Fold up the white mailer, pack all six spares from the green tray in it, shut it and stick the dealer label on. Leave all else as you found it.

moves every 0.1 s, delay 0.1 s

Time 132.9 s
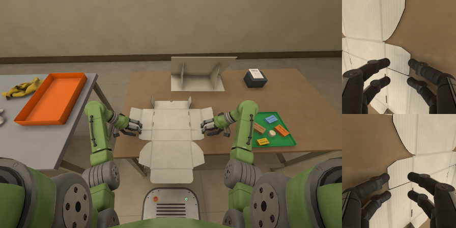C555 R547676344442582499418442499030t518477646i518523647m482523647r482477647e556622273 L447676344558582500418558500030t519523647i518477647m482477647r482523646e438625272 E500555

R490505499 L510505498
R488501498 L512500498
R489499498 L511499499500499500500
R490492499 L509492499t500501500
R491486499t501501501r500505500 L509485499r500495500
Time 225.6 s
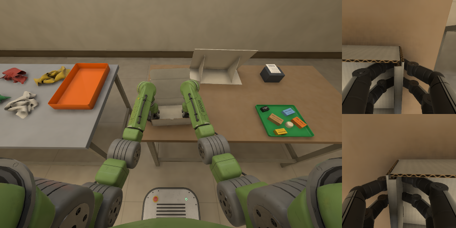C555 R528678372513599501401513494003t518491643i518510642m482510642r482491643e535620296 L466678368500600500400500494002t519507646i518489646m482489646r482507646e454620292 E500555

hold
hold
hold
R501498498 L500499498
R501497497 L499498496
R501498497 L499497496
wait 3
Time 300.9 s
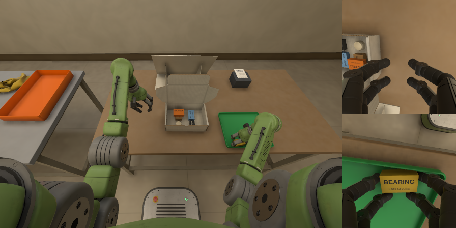C555 R594679331498599512402500482059t519463647i518538647m482519647r482481647e553622259 L460642362517598500402517499030t519523647i518477647m482477646r482523646e448604288 E500555

Rm500495500r500505500
Rm500495500r500505500
Rm500495500r500505500
Rm500495500r500505500
Rm500495500r500505500
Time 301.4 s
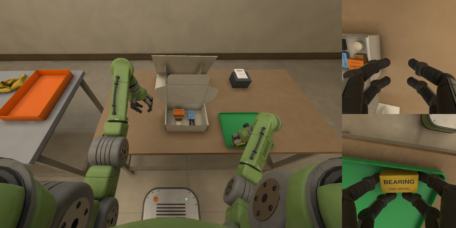C555 R594679331498599512402500482059t519463647i518538647m482512647r482488647e553622259 L460642362517598500402517499030t519523647i518477647m482477646r482523646e448604288 E500555

Rm500495500r500505500
Rm500495500r500505500
Rt500506499i500492499m500494497r500506497
Rt500511498i500484497m500487493r500513493
Rt500515497i500478495m500482489r500518489
hold
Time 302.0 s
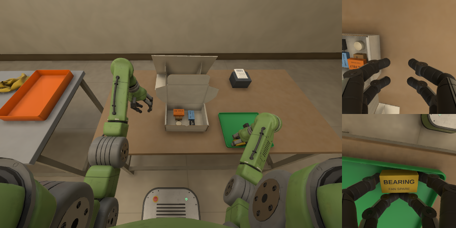C555 R594680331498599512402500482055t519465646i518536646m482506646r482494646e553622259 L460642362517598500402517499030t519523647i518477647m482477646r482523646e448604288 E500555

Rt500515497i500478496m500482491r500518491
Rm500482491
hold
R500497499
R500485499e501498502
R500471499e502494503
R499459499500501500500
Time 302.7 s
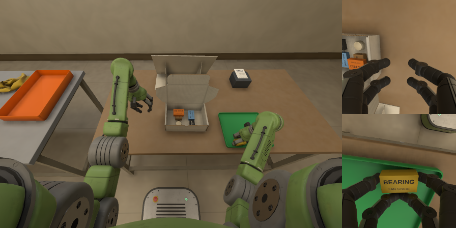C555 R594675331498599512402500482054t519465646i518536646m482505646r482495646e553622259 L460642362517598500402517499030t519523647i518477647m482477646r482523646e448604288 E500555

R498453500e504487507
R493452504499501500500e505490511
R486456511499502500500e505491515
R474470520500503501500e501492515
R464485526500503501500e498496515
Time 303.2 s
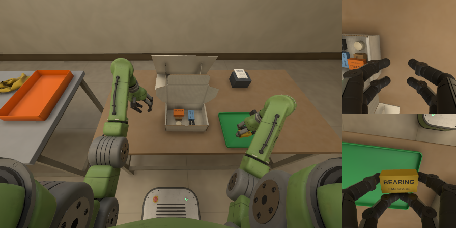C555 R590652335499599512401501485054t519465646i518536646m482505646r482495646e555617263 L460642362517598500402517499030t519523647i518477647m482477646r482523646e448604289 E500555

R460494529500503500500e496498516
R459498530500503500500
R458499530500503501500
R459499530500504501500
R460499530501504501500
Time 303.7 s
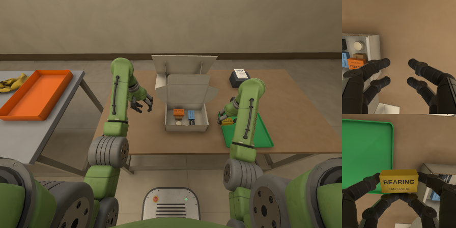C555 R568650351499599511400501491054t519465646i518536646m482505646r482495646e552614272 L460642362517598500402517499030t519523647i518477647m482477646r482523646e448604288 E500555

R459499530501503501500
R459500529501503500500
R460501529501503500500
R460502529
R460503529501502501500
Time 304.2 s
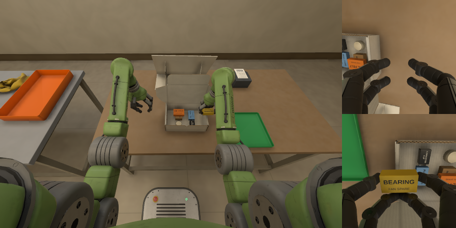C555 R546651367500599511400501497054t519465646i518536646m482505646r482495646e547611285 L460642362517598500402517499030t519523647i518477647m482477646r482523646e448604288 E500555

R461504529501503501500
R464504527
R477502517502501500500
hold
R500499499
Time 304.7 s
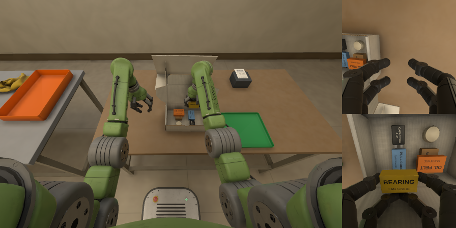C555 R530653380501599511400501500054t519465646i518536646m482505646r482495646e540606297 L461642362517598500402517499030t519523647i518477647m482477646r482523646e448604287 E500555

hold
hold
hold
R501500499
R501500499
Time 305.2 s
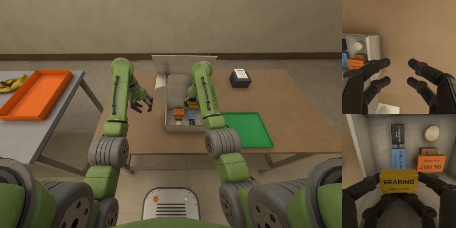C555 R530653380500599512400500500054t519465646i518536646m482505646r482495646e539607297 L460642362517598500402517499030t519523647i518477647m482477646r482523646e448604288 E500555

hold
hold
R501518499
R500536499
R500543499
R500539499
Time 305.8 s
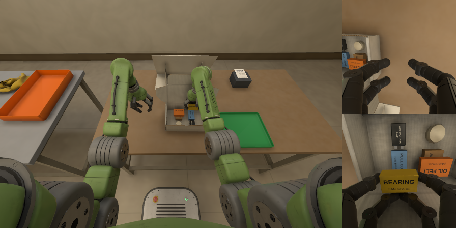C555 R530661380500599512400500500054t519465646i518536646m482505646r482495646e540610297 L460642362517598500402517499030t519523647i518477647m482477646r482523646e448604288 E500555

R500530499
R500519499t500512498i500484497m500486493r500514493
R500508498t500504499i500494499m500495498r500505498
Rt500499500i500501500m500501500r500499500
Rt500499500i500501500m500501500r500499500
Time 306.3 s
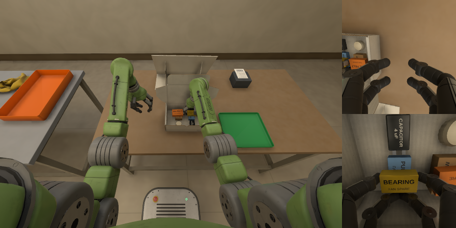C555 R530675380500599512400500500055t519465646i518536646m482506646r482495646e540616295 L460642362517598500402517499030t519523647i518477647m482477646r482523646e448604288 E500555

Rt500498500i500502500m500502500r500498500
Rt500498500i500502500m500502500r500498500
Rt500494500i500506500m500507500r500493500
Rt500489500i500511500m500518500r500481500
Rt500486500i500514500m500528500r500472500
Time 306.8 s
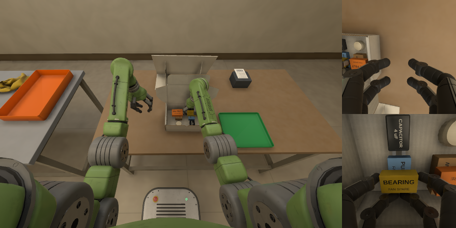C555 R530675380500599512400500500062t519461646i518539646m482509646r482491646e540616295 L460642362517598500402517499030t519523647i518477647m482477646r482523646e448604288 E500555

Rt500491500i500510500m500530500r500470500
Rt500498500r500479500
Rt500503500i500501500
Rt500504500i500499500
Rt500504500i500498500
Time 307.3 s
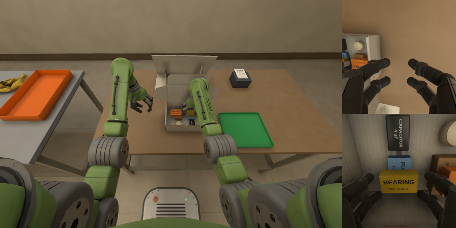C555 R530675380500599512400500500086t519449646i518552647m482541646r482459646e540616295 L460642362517598500402517499030t519523647i518477647m482477646r482523646e448604288 E500555

Rt500504500
Rt500504500i500497500
Ri500496500
Ri500495500
Ri500495500
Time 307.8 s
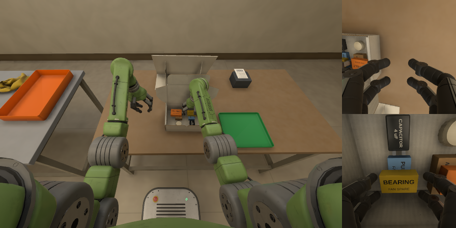C555 R530675380500599512400500500077t519456646i518549647m482543646r482457646e540616295 L460642362517598500402517499030t519523647i518477647m482477646r482523646e448604288 E500555

hold
R500499499
hold
hold
R500482499
R500464498
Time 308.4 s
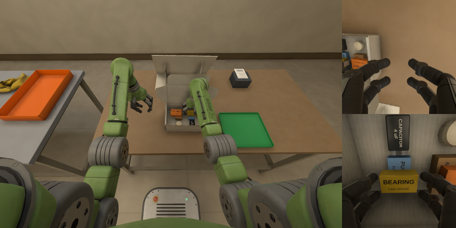C555 R530674380500599512400500500072t519456646i518544647m482543646r482457646e540616295 L460642362517598500402517499030t519523647i518477647m482477646r482523646e448604288 E500555

R502457497
R505460494499500500500t500503500i500497500m500497500r500503500
R513467486497500500500t500508500i500492500m500491500r500509500
R522476477495500500500t500512500i500488500m500488500r500512500
R529485471494500500500t500512500i500488500m500488500r500512500
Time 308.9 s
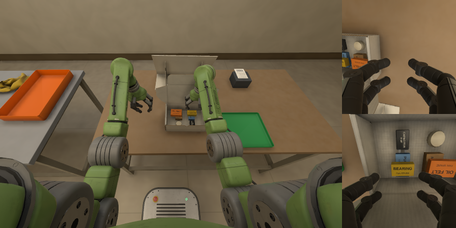C555 R534654376500599511400500500063t519461647i518540647m482539646r482462646e541609294 L461642362517598500402517499030t519523647i518477647m482477646r482523646e448604288 E500555

R531492469494500500500t500512500i500488500m500488500r500512500
R532495468493500500500t500504500i500496500m500497500r500503500
R530496469493500500500t500505499i500493499m500493499r500507499
R519498480t500502500i500498500m500499500r500502500
R507500492t500504500i500495500m500496500r500504500
